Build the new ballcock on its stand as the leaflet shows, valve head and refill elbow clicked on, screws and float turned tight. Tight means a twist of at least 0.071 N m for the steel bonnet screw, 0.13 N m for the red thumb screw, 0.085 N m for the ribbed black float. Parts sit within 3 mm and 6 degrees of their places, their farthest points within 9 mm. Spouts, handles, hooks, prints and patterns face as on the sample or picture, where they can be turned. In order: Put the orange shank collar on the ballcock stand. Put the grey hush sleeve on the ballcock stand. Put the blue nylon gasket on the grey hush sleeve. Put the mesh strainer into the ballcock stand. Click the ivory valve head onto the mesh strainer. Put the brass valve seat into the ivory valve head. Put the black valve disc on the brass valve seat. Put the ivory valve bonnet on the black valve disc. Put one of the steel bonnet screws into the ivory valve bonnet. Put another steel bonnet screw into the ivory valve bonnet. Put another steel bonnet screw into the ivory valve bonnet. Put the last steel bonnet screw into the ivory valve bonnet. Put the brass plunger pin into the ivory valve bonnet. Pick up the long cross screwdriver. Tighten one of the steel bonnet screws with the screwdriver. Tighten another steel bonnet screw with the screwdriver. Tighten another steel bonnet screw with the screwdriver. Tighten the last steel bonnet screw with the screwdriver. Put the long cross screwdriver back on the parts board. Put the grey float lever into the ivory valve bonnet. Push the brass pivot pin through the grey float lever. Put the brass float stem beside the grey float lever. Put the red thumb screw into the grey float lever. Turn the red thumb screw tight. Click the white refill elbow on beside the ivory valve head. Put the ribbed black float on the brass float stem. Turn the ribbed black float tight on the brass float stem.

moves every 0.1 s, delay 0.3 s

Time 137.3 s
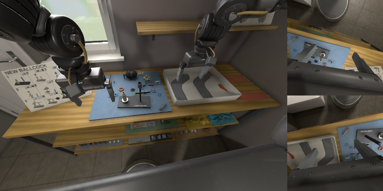C549 R560576347500600500401500483110e612498315 L459571307500600500401500483110e402482284 E491550

hold
R498500499500497501500 L499500501500497500500
R495500498500492502500e499494496 L497501502500491499500
R491500497500488504500e499492494 L494501503500485498500
R488500497500485505500 L492501503500482498500
R487500496500483505500 L491502503500481498500
R488501496500482505500 L492502504500480498500
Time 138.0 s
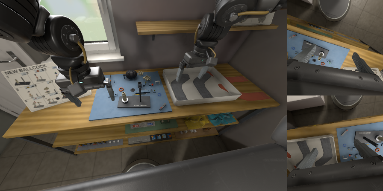C549 R558576347498600500403498476110e612497315 L458571307501600500403501475110e401483284 E491550

R488501497500482505500 L492502504500480498500
R488501497501482506500 L492501504500480497500
R487500496502483506500 L492501504499480497500
R487500496502483506500 L491502503499480498500
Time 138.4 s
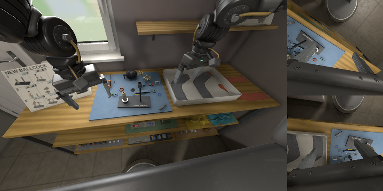C549 R553577346491600499412491453110e612497314 L455571309504600500414503449110e397485283 E491550

R487500496502483506500 L492502503499480498500e491503496
R488500496502482506500 L492502504499480498500e490503495
R487500496502483506500 L493501504499480497500e489504495
R487500496503483506500 L492501504499480497500
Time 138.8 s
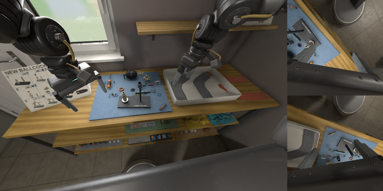C549 R548577344482598497429485431110e614500315 L451572310507600501435506425110e391488282 E491550

R487500497503483506500 L491501504498480497500
R488500497503484506500 L491502504498480498500
R489500497503485505500 L492502504498480498500
R491500497503488504500 L493501504498481498500
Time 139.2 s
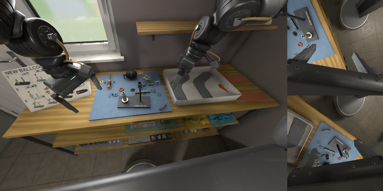C549 R543577343476597496448484416110e615501315 L448573312511599502456506410110e387489280 E491550

R494500498502492503500 L493501504498481497500
L492502503498480497500
L492502503497480497500
R500500500 L492501504497481498500e492504495
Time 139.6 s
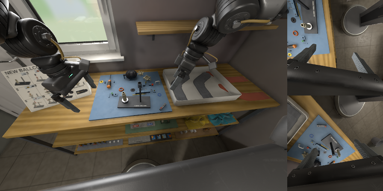C549 R538577341470595495467484407110e616503316 L445574314514599502487504401110e382493279 E491550

L492501504497481498500e493503495
L492501504497480497500e492504495
L492501504497480497500
L492502504497481497500
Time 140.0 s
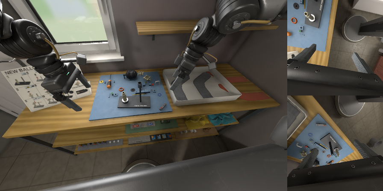C549 R538577341470595494468484407110e616503316 L442574315517599502512500401110e379495278 E491550

L492502503497481497500
L492501504496480497500
L492501504496480497500
L492501504496481498500
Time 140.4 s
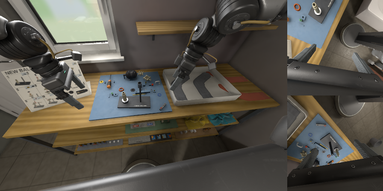C549 R538577341470595495468484407110e616503316 L438575317520598503539495408110e376497276 E491550

L492502503496481498500
L492502504496481497500
L492501504496481497500
L492501504495481497500e494504494
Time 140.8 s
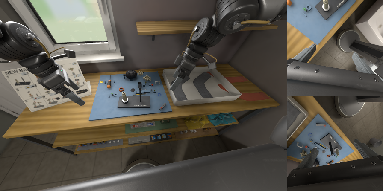C549 R538577341470595495468484407110e616503316 L435575318523597504563488423110e372501275 E491550

L492501503495481497500
L492501503495480497500
L492501504495481497500
L492502504495481497500
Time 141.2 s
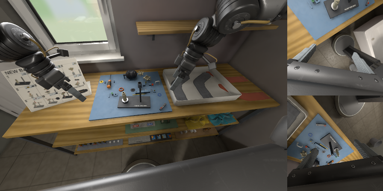C549 R538577341470595494468484407110e616503316 L431576320527596504582479447110e368503272 E491550

L493502504495483497500
L494501503496486498500
L497500502498491499500
hold
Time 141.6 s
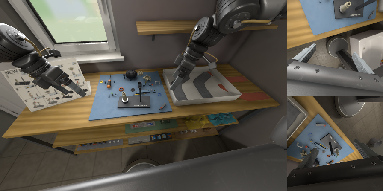C549 R538577341470595495468484407110e616503316 L428576322529595505592473470110e366506271 E491550

L500500500500499500500
hold
hold
B502500501
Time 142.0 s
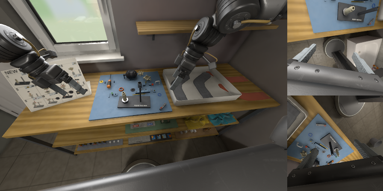C549 R538577341470595495468484407110e616503316 L427577322530595505594471481110e365507271 E491550

B511500507
L500500500 B526500518
R499501503500500500500 B540501528
R497503507 B547501533
L497503505 B547501531
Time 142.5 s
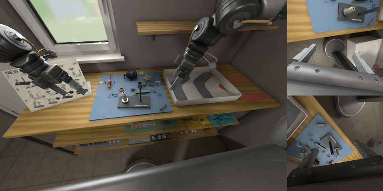C549 R538576342469595495468485407110e615503317 L427576323530595506594471481110e365507272 E491550

B540501526
B524501517
L502497494
hold
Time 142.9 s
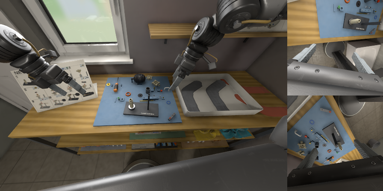C549 R538577341470595495468484407110e616503315 L427577322530595505594471481110e365507269 E491550

hold
hold
hold
hold
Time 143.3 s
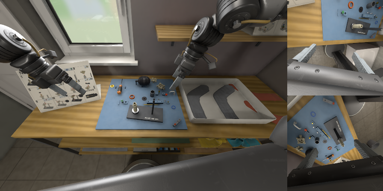C549 R538576341470595495468485407110e616503317 L427576322530595505594471481110e365507271 E491550

hold
hold
hold
hold
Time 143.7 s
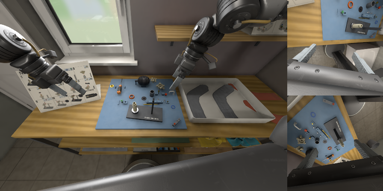C549 R538577341470595495468484407110e616503315 L427577322530595505594471481110e365507270 E491550

hold
R499505501e500505500 L499505501e500505500
R500512499e500513500 L500512499e500513500
R501520499e500520500 L500520499e500520500
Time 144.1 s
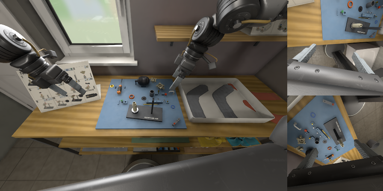C549 R538577341469595495468485407110e616503316 L427577322530595505594471481110e365507271 E491550

R500522500e500522500 L500522500e500522500
R500519501e500519500 L500519501e500520500
R500511500e500512499 L500511500e500512500
hold
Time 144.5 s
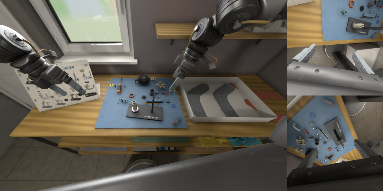C549 R538577341470595495468485407110e616503316 L427577322530595505594471481110e365507271 E491550

R500500499
hold
hold
R498502501500500500460 L500501501
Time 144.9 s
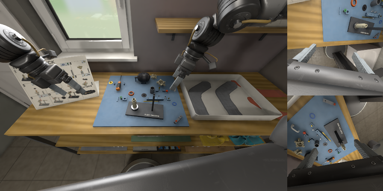C549 R538576341469595495468485407110e616503316 L427576322530595505594471481110e365507270 E491550

R490508506500500499460
R481516512500500497460
R472525518501500496463
R466530521501500495500
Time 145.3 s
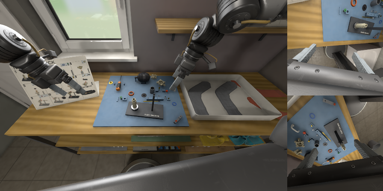C549 R538577342470595495468485407102e614503317 L427577322530595505594471481110e365507271 E491550

R464531522501500495500
R464531522501500495500
R465531522502500495500e447511521
R464531522502500495500
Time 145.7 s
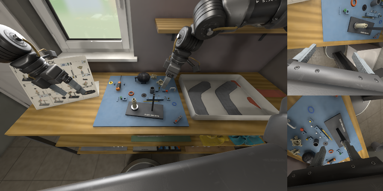C549 R528586348475597495467487406057e602505326 L427577322530595505594471481110e365507271 E491550

R464531522501500495500
R464532522501501495500
R464531523502501495500
R464531523502500495500
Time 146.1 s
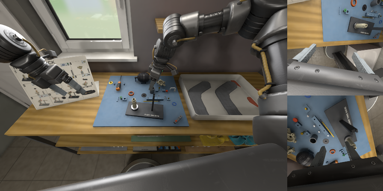C549 R511600358483598497466491406057e574512337 L427577322530595505594471481110e365507271 E491550

R465530522501500495500
R465531522501500495500
R465531523502500495500
R466530523502500495500
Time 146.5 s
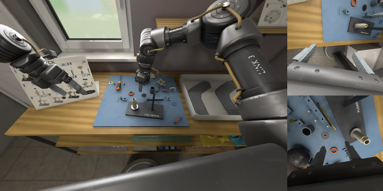C549 R496613367490599498466494406057e550522339 L427577322530595505594471481110e365507271 E491550

R469527520502500495500e436545481
R475521516501500496500e442545477
R486512509e465529482
R494503504e486511493
